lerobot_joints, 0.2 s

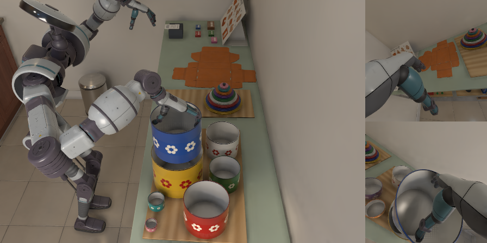R joints 114 68 -73 113 78 -85 40, 669 -344 366, -11 -1 -99, 99 6 -11, 119, tips 19 -21 145, 29 160 131, 6 152 137. L joints 1 65 64 135 71 -109 37, 404 554 370, 0 0 -100, -92 -38 0, 119, tips 21 14 152, 30 -130 154, 6 -130 154. Torso joints 493. Base. Camera 796 -1473 1373, -6 75 -66, 100 6 -2
{"right_j1.pos": 114.3, "right_j2.pos": 68.5, "right_j3.pos": -73.1, "right_j4.pos": 112.8, "right_j5.pos": 78.5, "right_j6.pos": -84.6, "right_j7.pos": 40.1, "right_grip.pos": 100, "right_thumb_x.pos": 18.7, "right_thumb_y.pos": -20.9, "right_thumb_z.pos": 144.9, "right_index_x.pos": 29.3, "right_index_y.pos": 159.6, "right_index_z.pos": 130.7, "right_middle_x.pos": 6.0, "right_middle_y.pos": 152.2, "right_middle_z.pos": 137.4, "left_j1.pos": 0.9, "left_j2.pos": 65.1, "left_j3.pos": 63.8, "left_j4.pos": 134.6, "left_j5.pos": 70.9, "left_j6.pos": -108.6, "left_j7.pos": 36.8, "left_grip.pos": 100, "left_thumb_x.pos": 21.4, "left_thumb_y.pos": 13.5, "left_thumb_z.pos": 151.9, "left_index_x.pos": 29.9, "left_index_y.pos": -129.6, "left_index_z.pos": 153.6, "left_middle_x.pos": 5.8, "left_middle_y.pos": -130.1, "left_middle_z.pos": 154.5, "t1.pos": 492.8, "forward.pos": 0.0, "left.pos": 0.0, "turn_left.pos": 0.0}

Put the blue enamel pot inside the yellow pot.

{"right_j1.pos": 115.2, "right_j2.pos": 69.0, "right_j3.pos": -75.0, "right_j4.pos": 113.3, "right_j5.pos": 78.2, "right_j6.pos": -83.3, "right_j7.pos": 40.2, "right_grip.pos": 100, "right_thumb_x.pos": 33.0, "right_thumb_y.pos": -68.8, "right_thumb_z.pos": 98.1, "right_index_x.pos": 32.2, "right_index_y.pos": 169.8, "right_index_z.pos": 122.7, "right_middle_x.pos": 0.0, "right_middle_y.pos": 190.2, "right_middle_z.pos": 106.4, "left_j1.pos": 0.9, "left_j2.pos": 65.0, "left_j3.pos": 64.0, "left_j4.pos": 134.6, "left_j5.pos": 71.0, "left_j6.pos": -108.7, "left_j7.pos": 36.6, "left_grip.pos": 100, "left_thumb_x.pos": 21.4, "left_thumb_y.pos": 13.5, "left_thumb_z.pos": 151.9, "left_index_x.pos": 29.9, "left_index_y.pos": -129.6, "left_index_z.pos": 153.6, "left_middle_x.pos": 5.8, "left_middle_y.pos": -130.1, "left_middle_z.pos": 154.5, "t1.pos": 492.6, "forward.pos": 0.0, "left.pos": -0.2, "turn_left.pos": 0.0}
